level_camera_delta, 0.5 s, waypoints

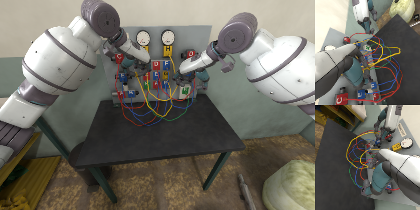R 144 281 483, 18 95 26, -89 4 45, 28, tips 24 25 135, 25 92 136, 9 54 93. L -95 247 530, -22 92 33, -91 -8 -40, 0, tips 24 -43 133, 27 -71 136, 9 -56 79. Base. Head -2 38. Camera 557, 0 62 79, 100 0 0

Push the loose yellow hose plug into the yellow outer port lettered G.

R606529486488524524503t500498500i500502500m500500500 L532473607503529492501t502489495i502512493m500500500 B499500500
